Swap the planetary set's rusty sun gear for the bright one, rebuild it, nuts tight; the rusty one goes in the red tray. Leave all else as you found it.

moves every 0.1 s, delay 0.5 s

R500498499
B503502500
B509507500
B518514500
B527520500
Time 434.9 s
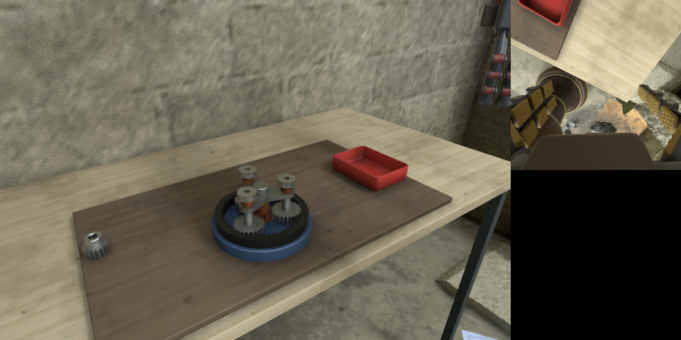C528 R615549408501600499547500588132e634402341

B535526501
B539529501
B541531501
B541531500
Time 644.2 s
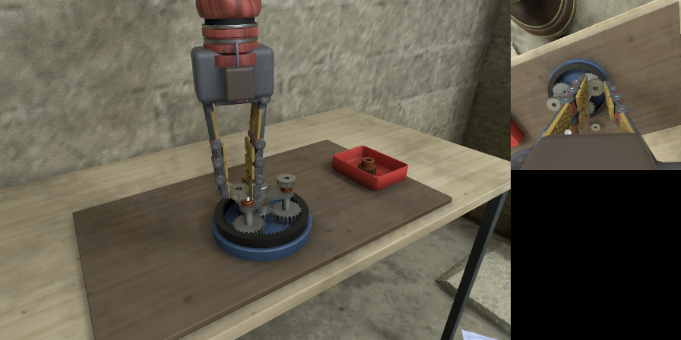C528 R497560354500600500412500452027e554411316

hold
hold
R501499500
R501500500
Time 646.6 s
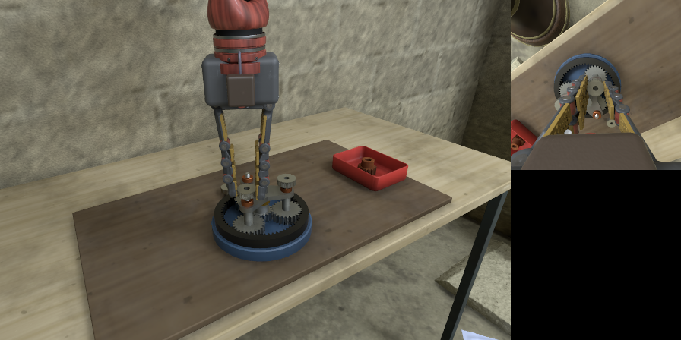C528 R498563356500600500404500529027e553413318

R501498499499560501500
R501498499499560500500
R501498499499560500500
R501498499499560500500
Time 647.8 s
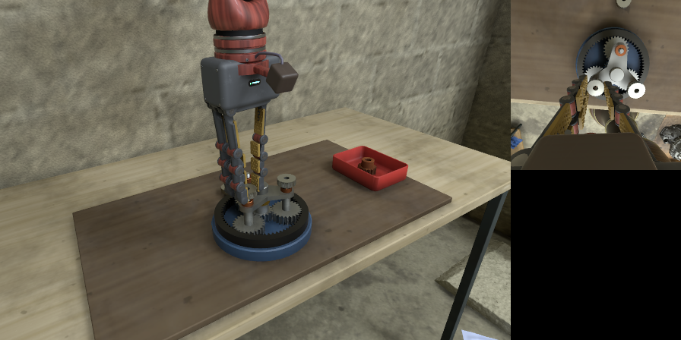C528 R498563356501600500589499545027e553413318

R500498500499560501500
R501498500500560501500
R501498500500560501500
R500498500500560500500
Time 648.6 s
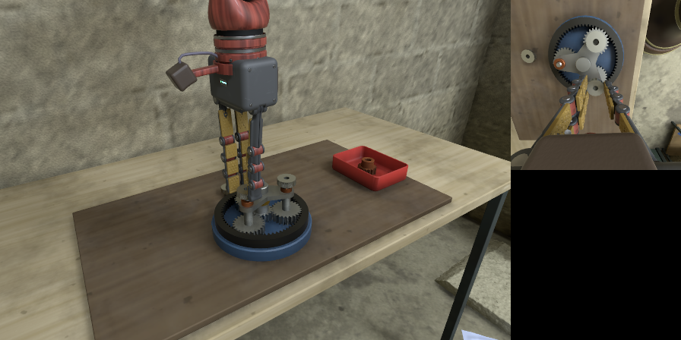C528 R498563356500600500538500407027e553413318

R501498501500478500500
R501498501500455500500
R501499500500443500500
R502499500501441500500
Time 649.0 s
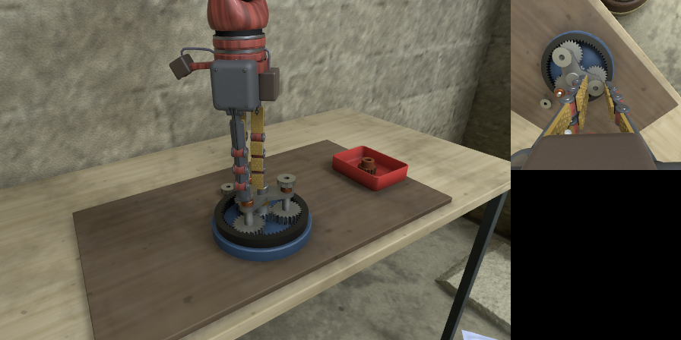C528 R498563356500600500468500405027e553413318

R502499500501440500500
R501498499500440500500
R501498499500440500500
R501498500500441500500
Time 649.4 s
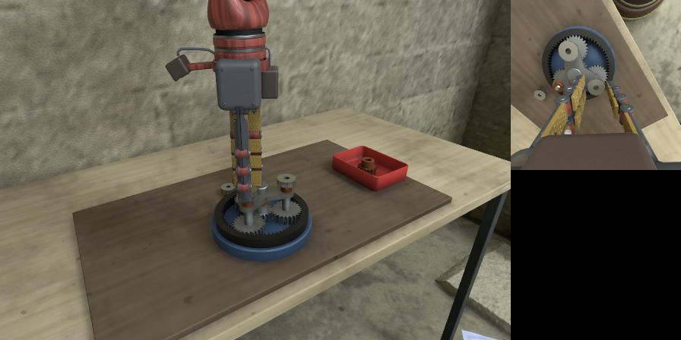C528 R498563356500600500525500403037e553413318

R501499500500441500500
R501499500500441500500
R501499500501440500500
R501498500501440500500
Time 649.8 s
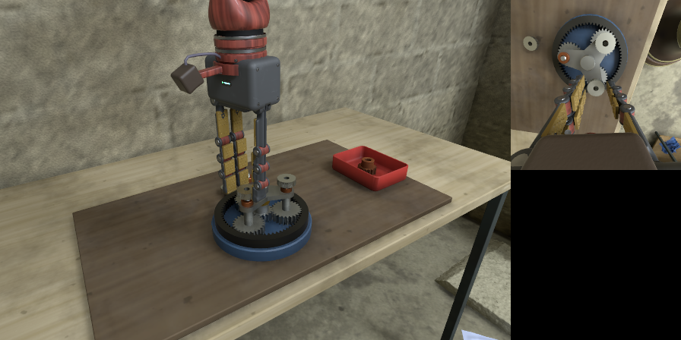C528 R498563356500600500583500445037e553413318

R501498500500441500500
R501498500500441500500
R501499500500441500500
R501499500501440500500
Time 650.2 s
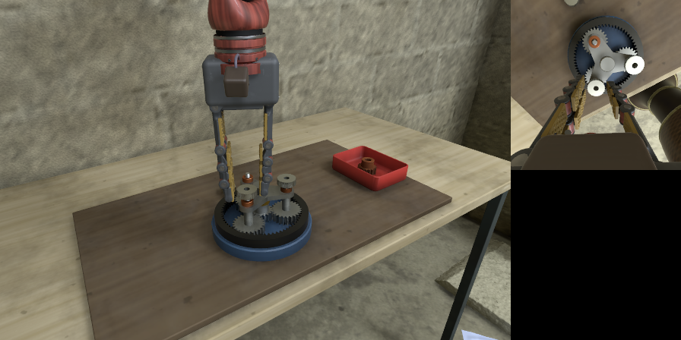C528 R498563356500600500597500523037e553413318

R501499500501440500500
R501498500501440500500
R501498500500441500500
R501498500500441500500
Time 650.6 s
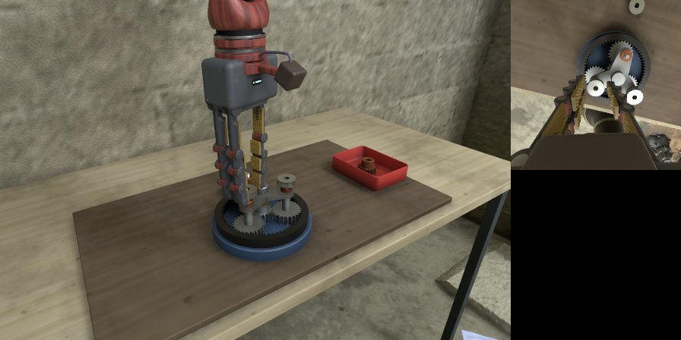C528 R498563356500600500540500592037e553413318

R501499500500441500500
R501499500501441500500
R501498499501441500500
R501498499500444500487
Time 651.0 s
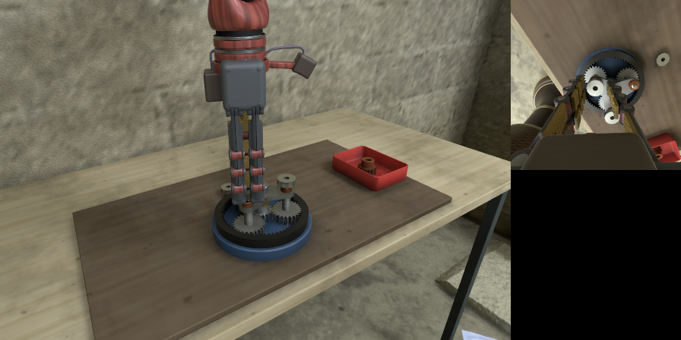C528 R498563356500600500460500592037e553413318

R501498500500462500500
R502499500500482500500
hold
hold
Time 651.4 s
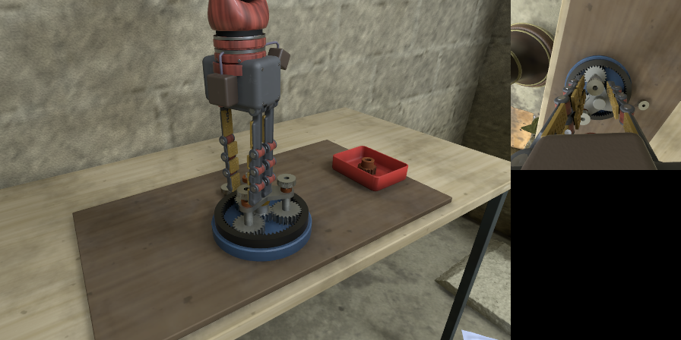C528 R498563356500600500410500543037e553413318

R501498500
hold
hold
hold
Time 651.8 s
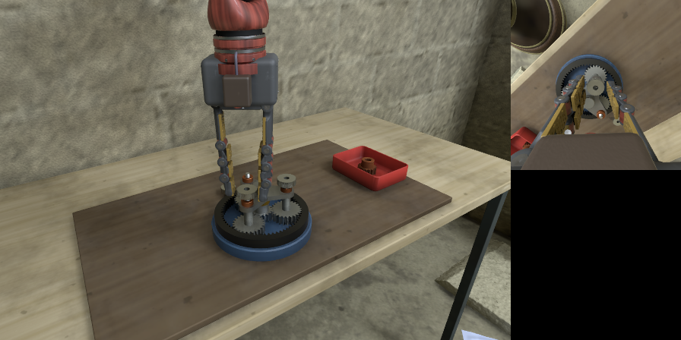C528 R498563356500600500400500509036e553413318

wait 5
R502498499500523500500
R502498499500546500500
R501498499500559500500
R501498499499560500500
R501498499499560501500
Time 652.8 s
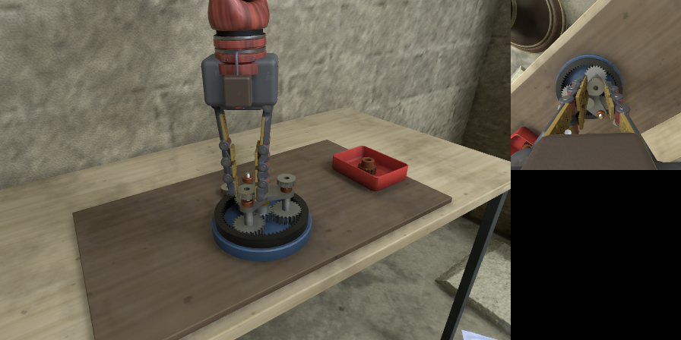C528 R498563356500600500400500509027e553413318

R501498500499560501500
R501498500499560500500
R501498500499560500500
R501498500500560500500
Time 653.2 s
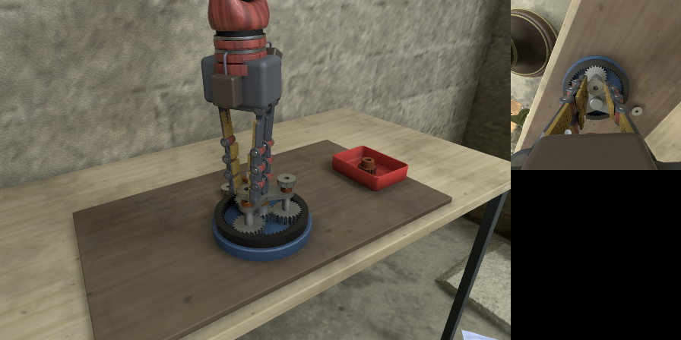C528 R498563356500600501430500572027e553413318

R501498500500560500500
R501498500499560500500
R501498500499560501500
R501498500500560501500
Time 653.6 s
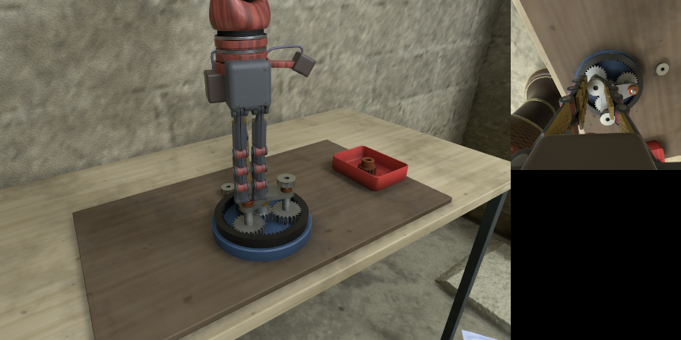C528 R498563356500600500495500600027e553413318

R501498500500560501500
R501498500500560500500
R501498500500560500500
R501498500500560500500
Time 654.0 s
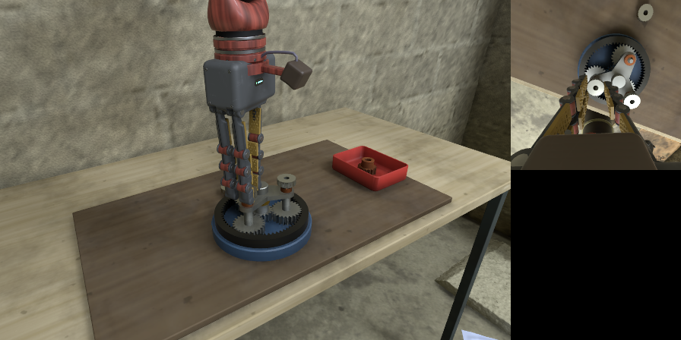C528 R498563356501600500570500571027e553413318

R501498500500560501500
R501498500500560501500
R502498500500560501500
R502498500500560500500
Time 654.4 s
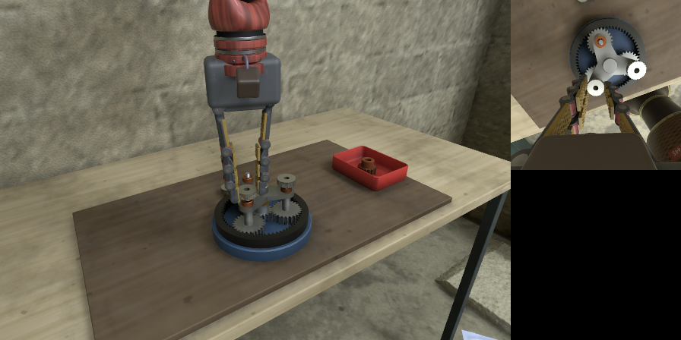C528 R498563356501600500600499496027e553413318

R502498500500560500500
R502498500500560500500
R502498500499556500510
R502498500499536500500
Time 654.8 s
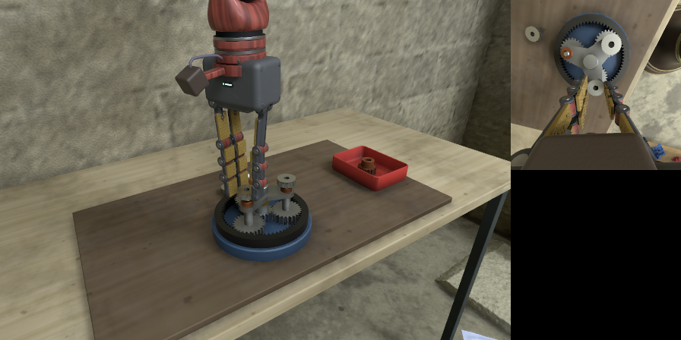C528 R498564356500600500564500424027e553413318

R502498500500510500500
R502498500501479500500
R501498500501455500500
R500499500500443500500
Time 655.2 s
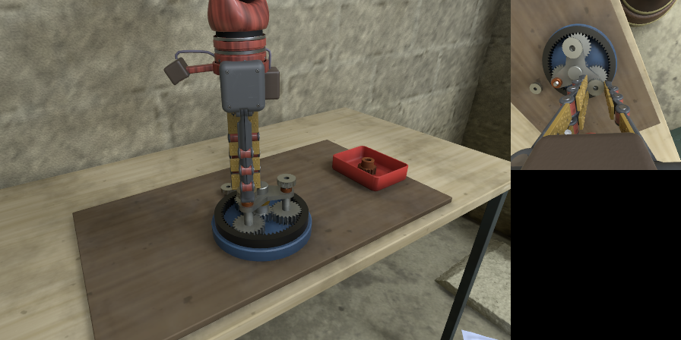C528 R498564356500600500487500401027e553413318

R500499500500440500500
R501499500500441500500
R502498500500441500500
R502498499500441500500
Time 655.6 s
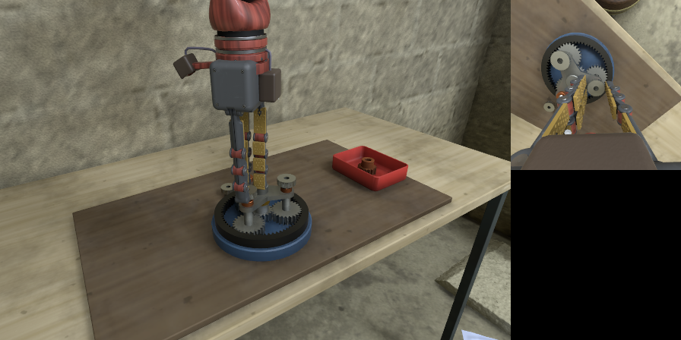C528 R498563356500600500495500400037e553413318

R501498500501440500500
R501499500501440500500
R501499500500440500500
R501499500500441500500
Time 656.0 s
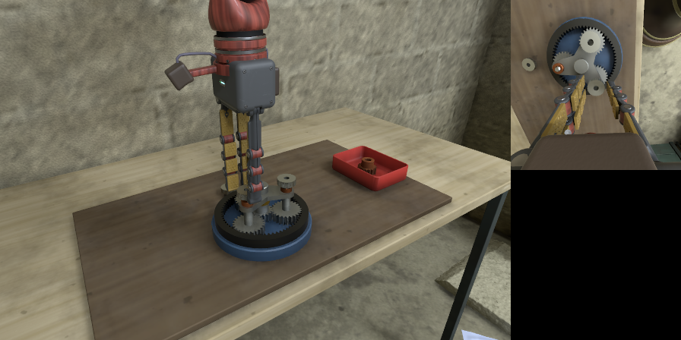C528 R498564356500600500562500422037e553413318

R501498500500441500500
R501498500501441500500
R501498500501440500500
R501499500500440500500
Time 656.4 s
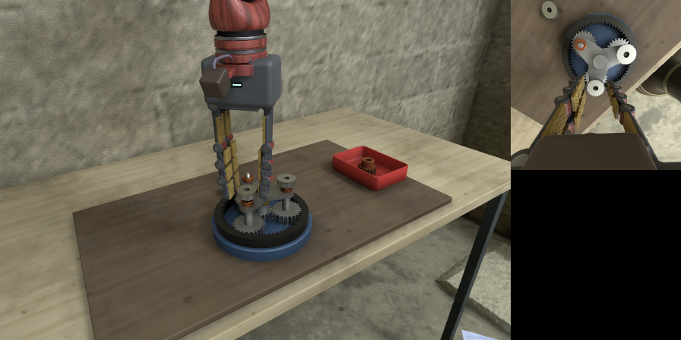C528 R498564356500600500600500493037e553413318

R501499500500441500500
R501498500500441500500
R501498499501441500500
R501498499501440500500
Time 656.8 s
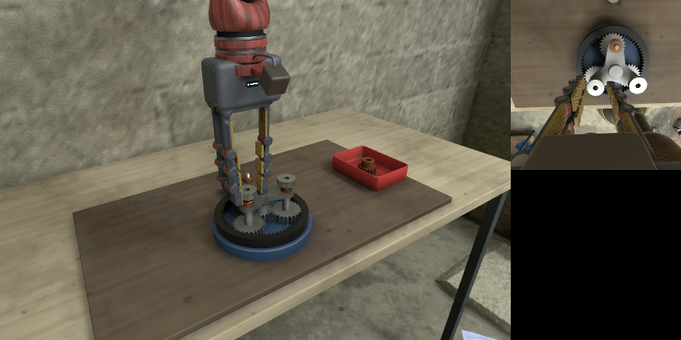C528 R498563356500600500566500575037e553413318

R501499500501440500500
R501498500500441500500
R501499500500441500500
R501498500500441500500
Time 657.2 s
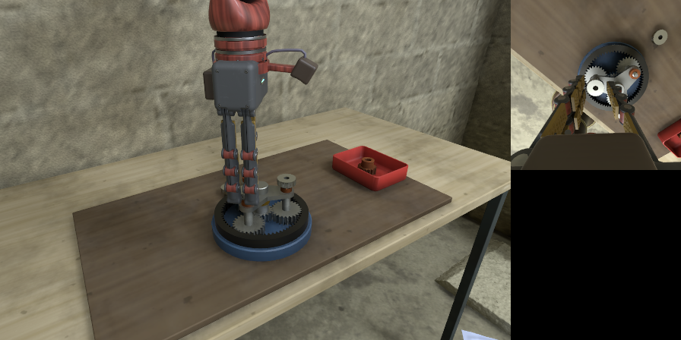C528 R498563356500600500500500600037e553413318

R501499500501444500487
R501498500501462500500
R501499499500482500500
R501498500
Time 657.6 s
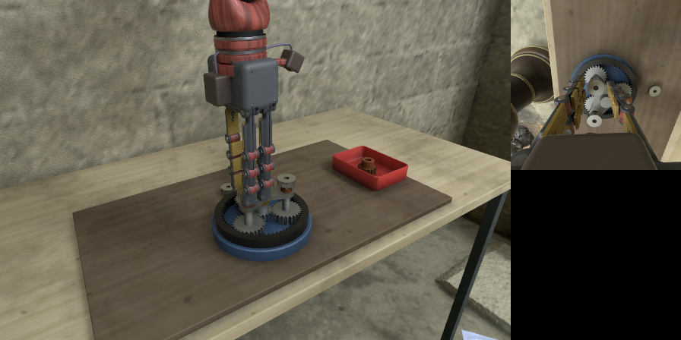C528 R498563356500600500420500560037e553413318

hold
hold
hold
hold
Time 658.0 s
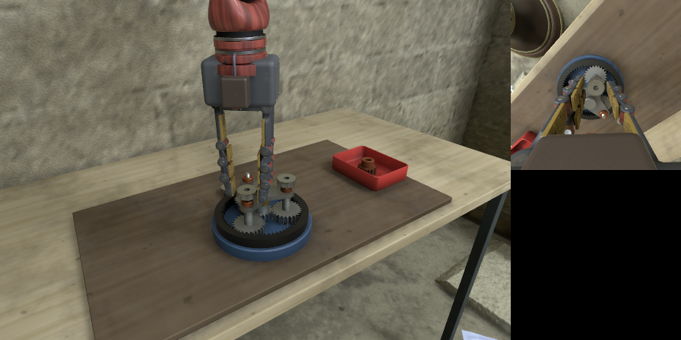C528 R498564356500600501401500511037e553413318

hold
hold
hold
R502499499500523500500
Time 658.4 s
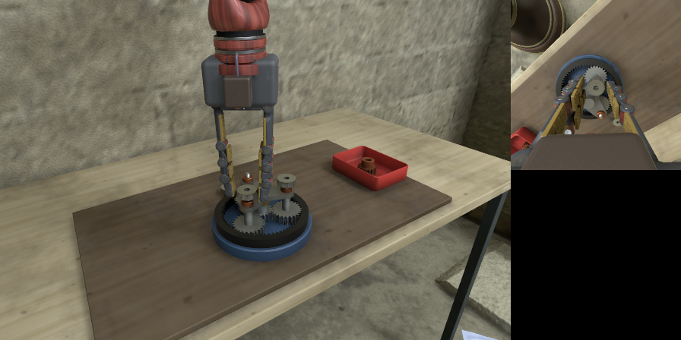C528 R498563356500600500400500509036e553413318

R502499499500546500497
R502499499500559500497
R502499499499560500497
R502499499499560500500
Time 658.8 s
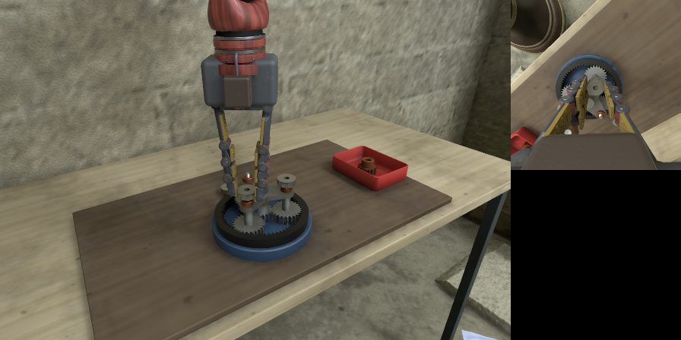C528 R498563356500600500400500509027e553413318

R502499499499561500500
R501499499500560500500
R501499499499560500500
R501499499499560501500
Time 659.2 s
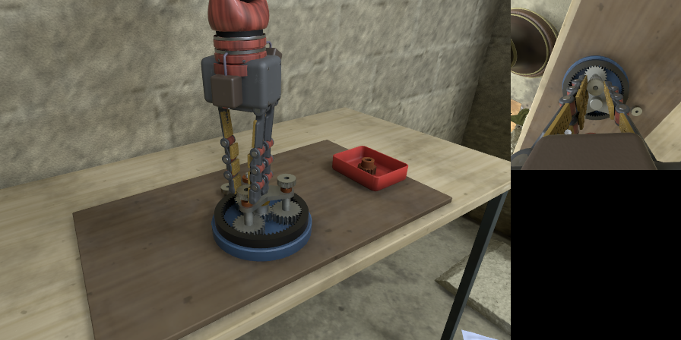C528 R498563356500600501423500564027e553413318

R501499499499560501500
R501499500500560500500
R501499500499560500500
R501499500499560500500
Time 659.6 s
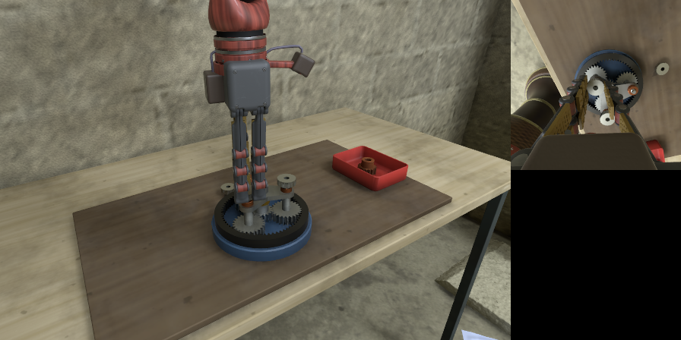C528 R498564356500600500505499600027e553413318

R501499500500560501500
R501499500500560500500
R501499500500560500500
R501499500499560501500
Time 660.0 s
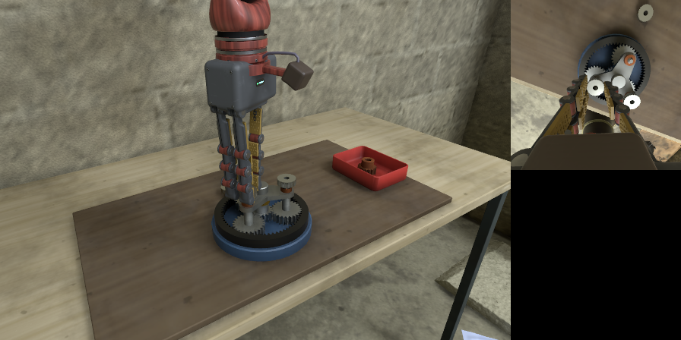C528 R498564356500600501570499571027e553413318

R501498500500560501500
R501498500500560500500
R501498500500560500500
R501498500500560501500
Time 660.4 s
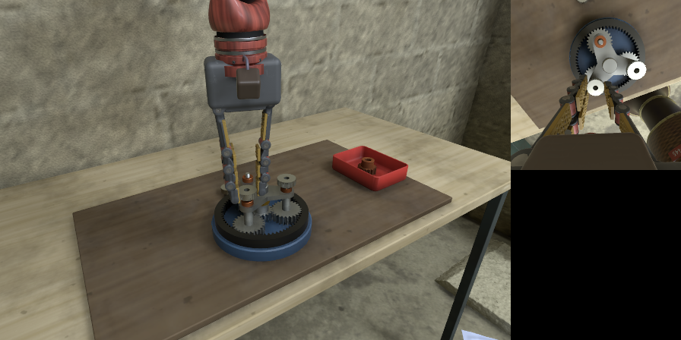C528 R498564356501600500600499496027e553413318

R501498500500560501500
R502499500500560500500
R502499500499556500510
R502498500500536500500
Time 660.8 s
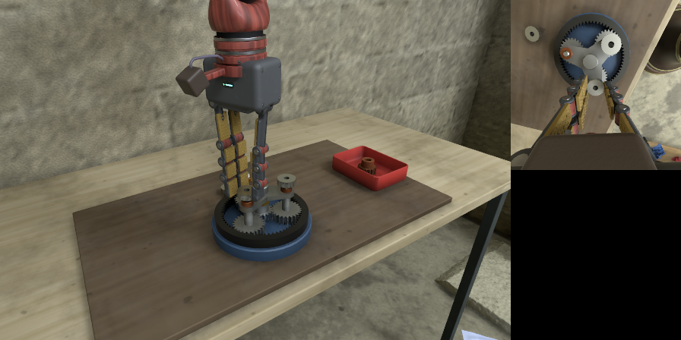C528 R498564356501600500565500424027e553413318

R502498500500510500500
R502498500500479500500
R501499500500455500500
R500499500500443500500
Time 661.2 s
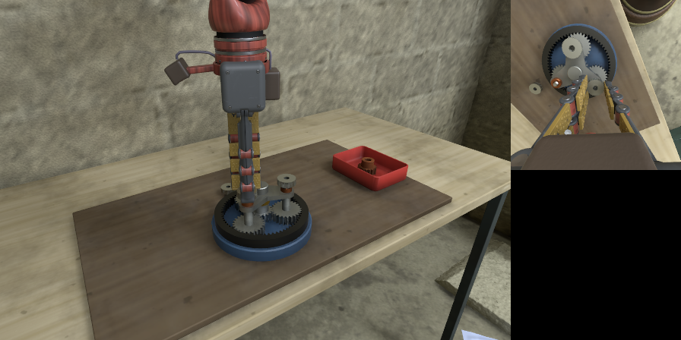C528 R498564356500600500478500402027e553413318

R500499500501440500500
R501498500501441500500
R502498500500441500500
R501498500500441500500
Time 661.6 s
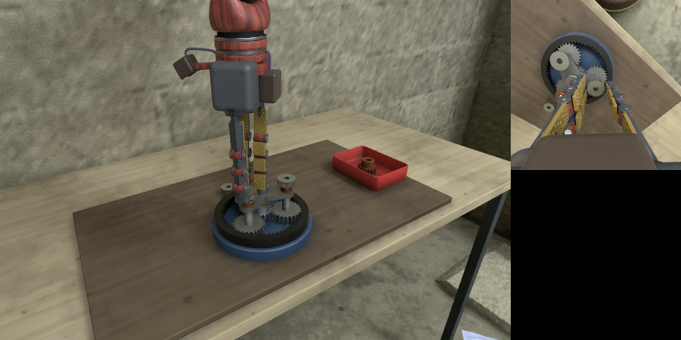C528 R498564356500600500495500400037e553413318

R501499500500440500500
R501499500501440500500
R501498500500440500500
R501498500500441500500
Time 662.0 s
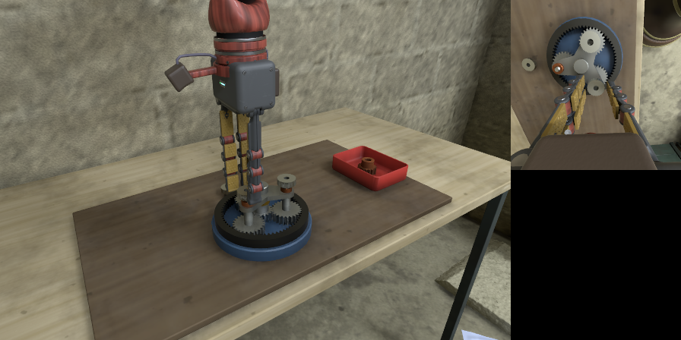C528 R498564356500600500570500428037e553413318

R501498500500441500500
R501499500501441500500
R501499500501440500500
R501499500501440500500
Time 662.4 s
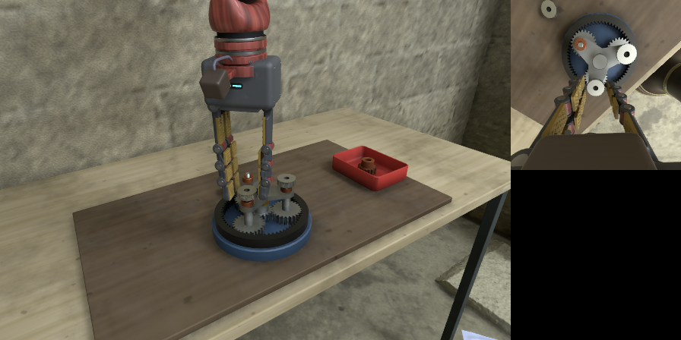C528 R498564356500600500600500503037e553413318

R501498500500441500500
R501498500500441500500
R501498500500441500500
R502499500501440500500
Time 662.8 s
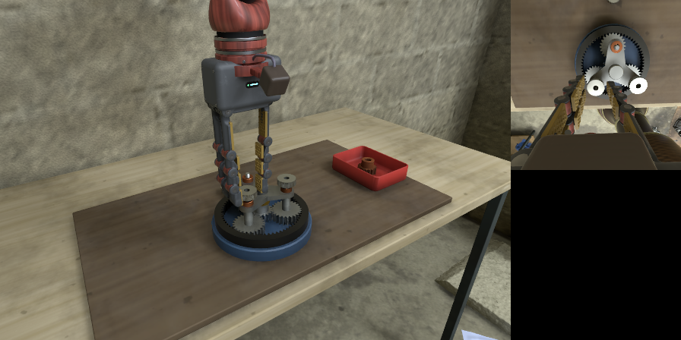C528 R498564356500600500566500575037e553413318

R501499500501440500500
R501498499501440500500
R501498499500441500500
R501498500500441500500
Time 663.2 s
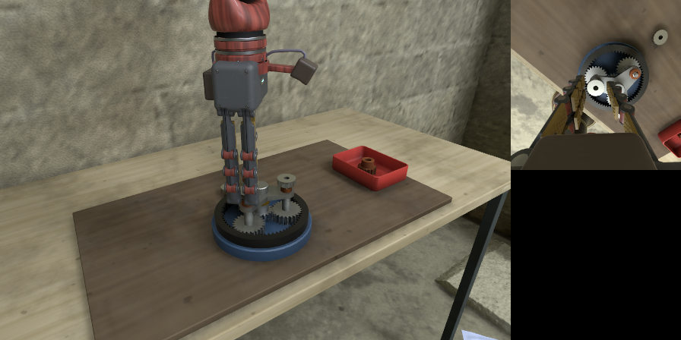C528 R498564356500600500490500599037e553413318

R501499500500444500487
R501498500501462500500
R501499500500483500500
R501498500500496500500
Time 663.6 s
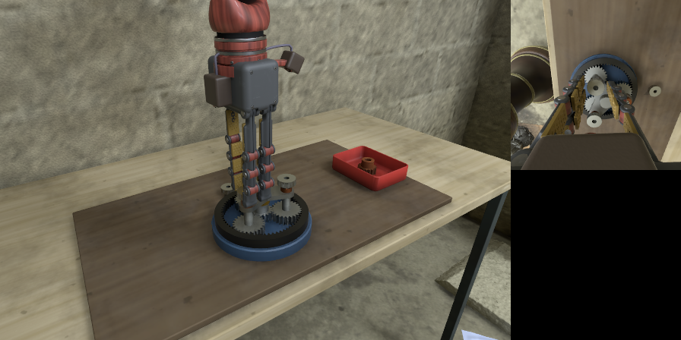C528 R498564356500600500426500568037e553413318

hold
hold
hold
hold
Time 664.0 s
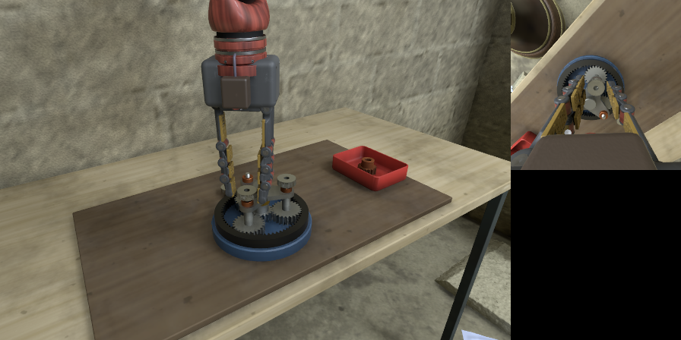C528 R498564356500600500400500510037e553413318

R502499499500500500496
hold
hold
R502499499500523500500
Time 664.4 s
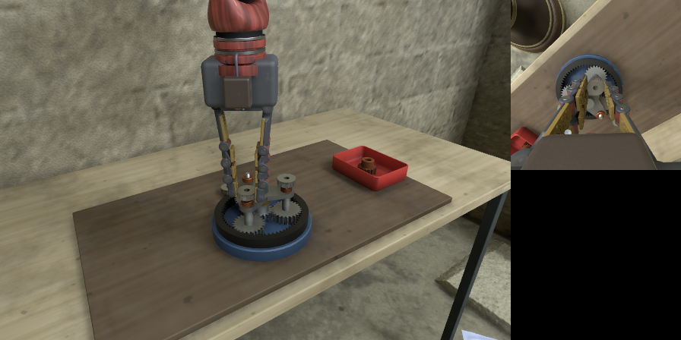C528 R498564356500600500400500509027e553413318

R502499499500546500500
R502499499499559500500
R501499499499560501500
R501499499499561501500
R501499499500561500500
R501499500500560500500
R501499500499560500500
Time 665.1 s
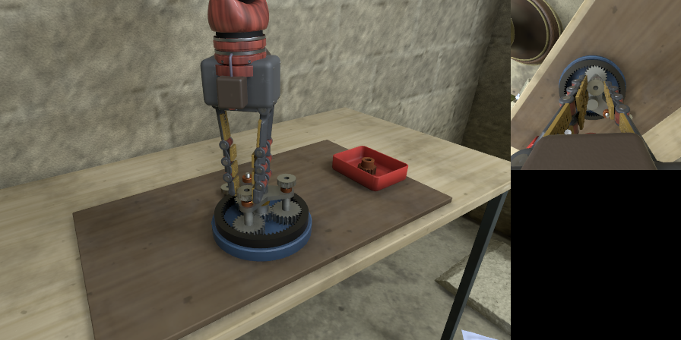C528 R498564356500600501411500546027e553413318

R501499500499560501500
R501499500499560501500
R501499500500560500500
R501499500499560500500
